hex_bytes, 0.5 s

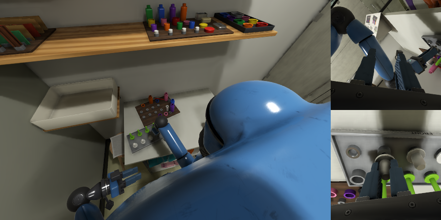R -61 771 380, -17 97 19, -75 0 -66, 18. L -139 617 85, 83 36 43, -56 50 66, 36. Base. Head -38 52. Camera 1638, 0 79 61, 100 0 0

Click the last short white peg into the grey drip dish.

82E7F58E9800800800FFF8008008008008008009E7800800800800800
